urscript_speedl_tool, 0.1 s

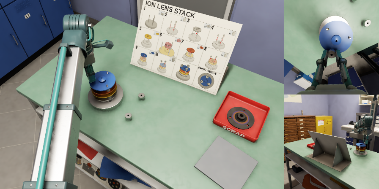R -218 700 653, 0 100 0, 45 0 -90, 23. Camera 845, -2 78 62, 100 3 0

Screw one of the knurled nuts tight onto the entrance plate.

speedl(in_tool([0.001, 0.000, 0.000, -0.03, 0.03, 2.12]), a=5)
rq_move(255)
